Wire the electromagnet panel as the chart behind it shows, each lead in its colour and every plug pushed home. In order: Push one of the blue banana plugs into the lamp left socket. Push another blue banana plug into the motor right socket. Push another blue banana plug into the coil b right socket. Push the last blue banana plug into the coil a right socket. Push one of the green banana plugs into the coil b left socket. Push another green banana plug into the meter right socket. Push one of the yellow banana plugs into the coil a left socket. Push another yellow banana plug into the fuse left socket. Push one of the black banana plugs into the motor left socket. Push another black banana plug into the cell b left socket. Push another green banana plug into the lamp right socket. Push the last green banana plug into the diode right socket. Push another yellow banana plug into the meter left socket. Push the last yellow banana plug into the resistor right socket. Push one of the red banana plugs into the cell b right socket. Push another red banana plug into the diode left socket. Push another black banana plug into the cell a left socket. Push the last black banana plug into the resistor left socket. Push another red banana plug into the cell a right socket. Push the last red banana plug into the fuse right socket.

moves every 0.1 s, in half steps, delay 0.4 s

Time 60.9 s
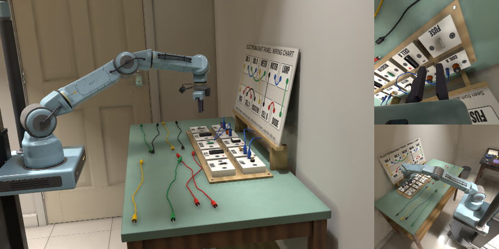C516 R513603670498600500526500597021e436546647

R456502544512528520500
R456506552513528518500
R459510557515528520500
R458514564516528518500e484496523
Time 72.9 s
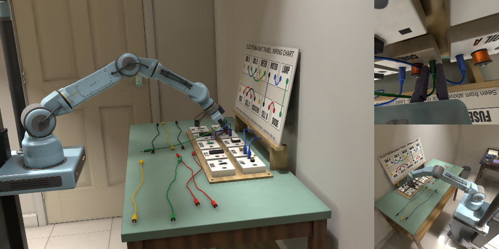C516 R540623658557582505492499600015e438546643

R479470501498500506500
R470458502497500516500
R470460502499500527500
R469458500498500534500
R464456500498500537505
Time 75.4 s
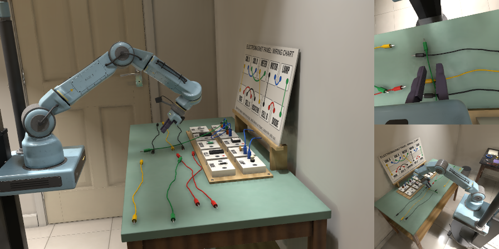C516 R467617637432572489484500599021e434535636

R483522492
R493514497
R498506499
hold
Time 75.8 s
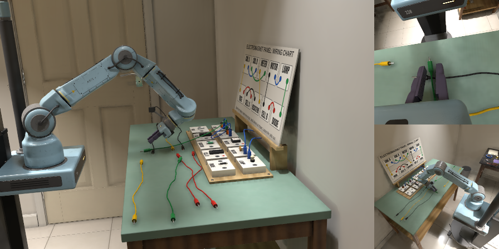C516 R455625632420558486483500598021e436539637

hold
hold
hold
R499506492500496500496
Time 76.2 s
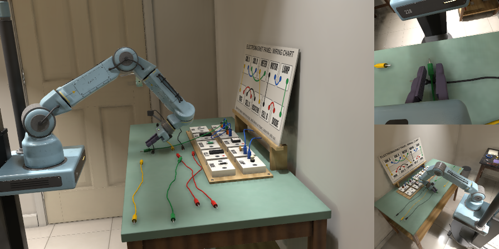C516 R453628631419557486482500598021e437540638

R498514483500494500500
R499516486
R499516494
R500516500
R501514498
R501512498
R501510498
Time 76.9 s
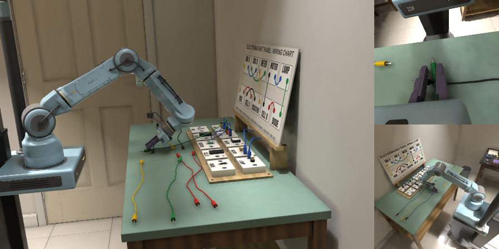C516 R453629628420557483480500598017e438542637

hold
hold
R500504500500500500483
hold
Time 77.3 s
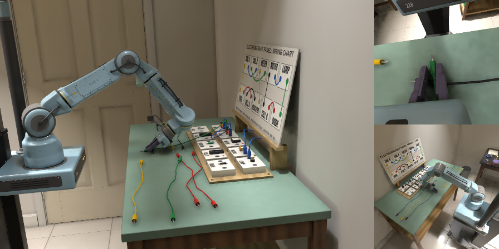C516 R453633628420557483480500598017e439544638

hold
hold
hold
hold
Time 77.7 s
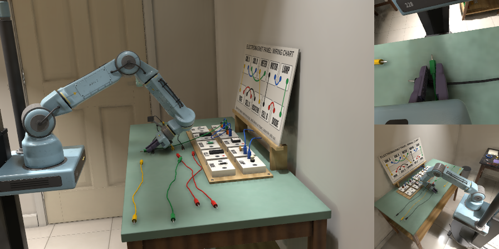C516 R453633628419557483480500598017e439544638

hold
hold
R506490502502500494500
R516478500503500490500
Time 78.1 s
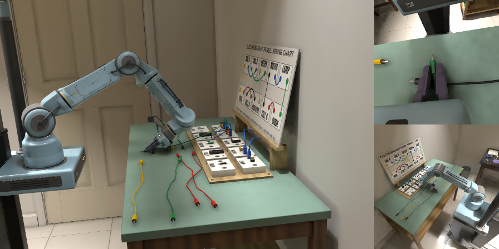C516 R453633627419557483480501598011e439544638

R531470494504500483500
R546470491506502474500
R563466486507502469500
R576462482506502467500
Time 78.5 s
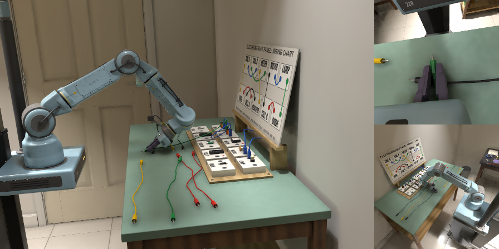C516 R454632628421559483480500598011e439543638

R590462480506504464500
R597462478506504464500
R600466478508502465500
R601468476506502467500e510506478
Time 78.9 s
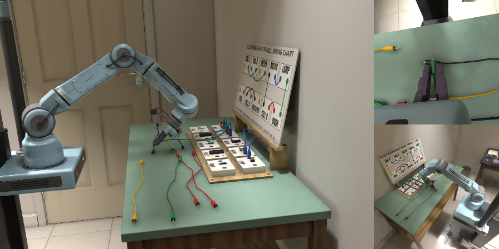C516 R465625625434574487480500598011e436536634

R603470478505502465500
R606474477506502464500
R603478478506504464500
R599480477506504464500
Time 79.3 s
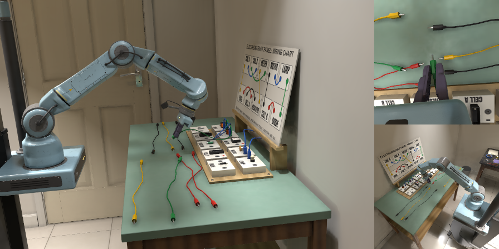C516 R486617621455589492482500598011e437534628

R593484480505502463500
R588490484505502463500
R581494486507504462500
R573498487507504462500
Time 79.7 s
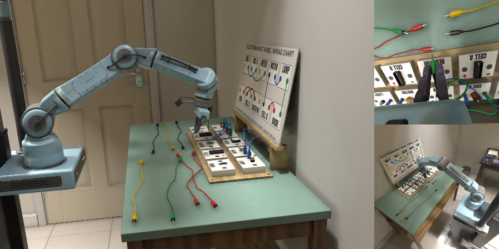C516 R509611616479598497484500599011e441537623

R561502488505504463500
R555508493505502463500
R546512494505502463500
R536516493503502464500
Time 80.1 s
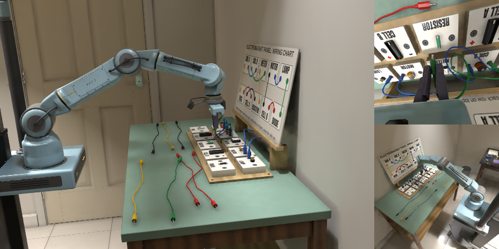C516 R527608612506600501486500599011e444541617

R527516499504504467500
R518518499504502473500
R514524501501500483500
R513528500500500490500
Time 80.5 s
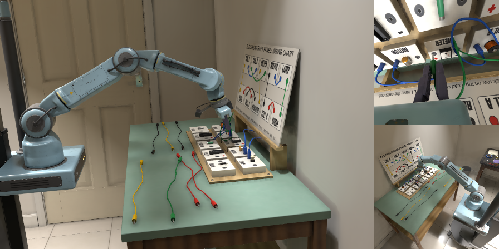C516 R538610611533594504487500599011e443540615

R509524502
R504514498
R502506501
hold
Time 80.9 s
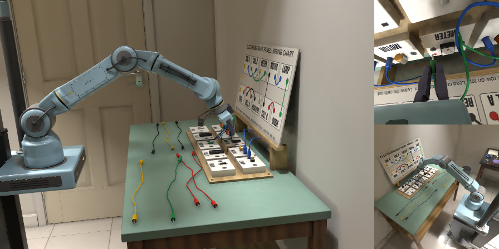C516 R542614610548588505488500599011e442537613

hold
hold
hold
R506500499
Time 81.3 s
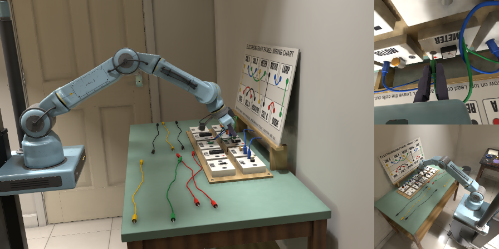C516 R543617610549587506488500599011e444540613

R512500502
R513504500
R509508502
R506510499
R503508500
R500508500
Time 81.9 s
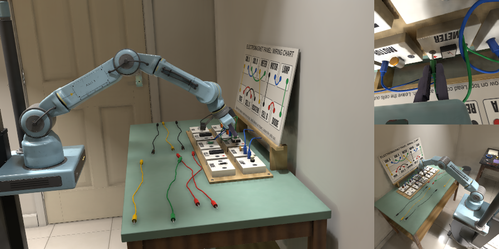C516 R544616611549587506488500599011e444541613

R500510500
R500510500
R500510500
hold
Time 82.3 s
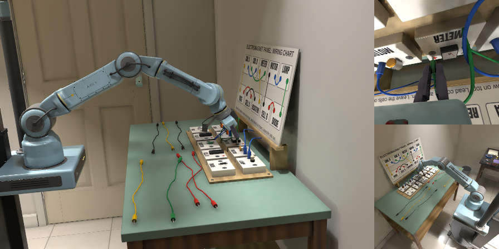C516 R546618611549587506488500599011e445543613

hold
hold
R500514500
R500526500
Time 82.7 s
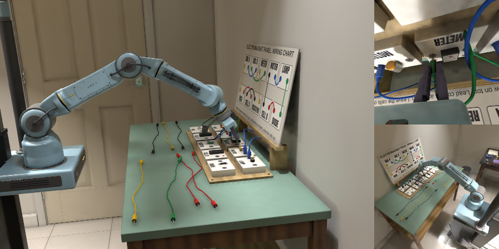C516 R546620611549587506488500599011e446544613

R500534500
R500534500
R500534500
hold
hold
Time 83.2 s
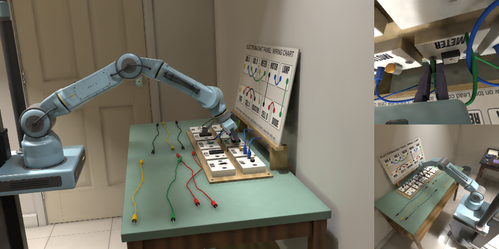C516 R546621611550587506488500599011e446544613

hold
R500514500
R500504500
R500502500
hold
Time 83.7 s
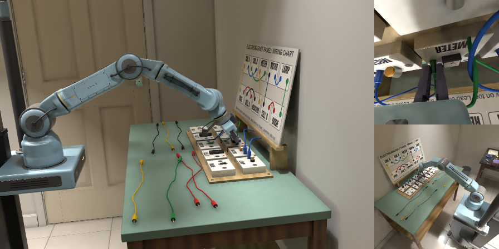C516 R546623611551586506488501599011e446545612

hold
R500502500502500501510
R499502502502500501505
hold
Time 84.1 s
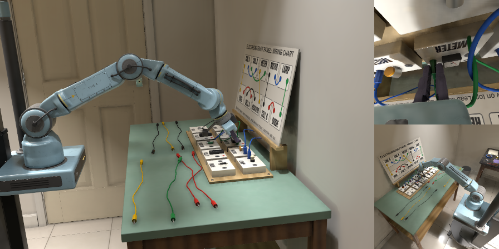C516 R546623611549587506488500599011e446545613

hold
hold
hold
hold
hold
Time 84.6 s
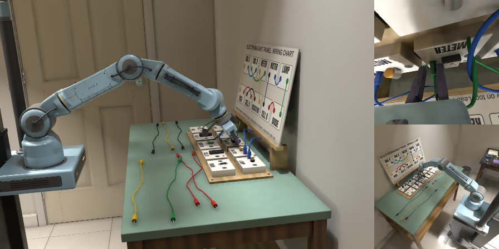C516 R546623611549587506488500599021e447545612

hold
hold
R490484500
R480464502e482466513
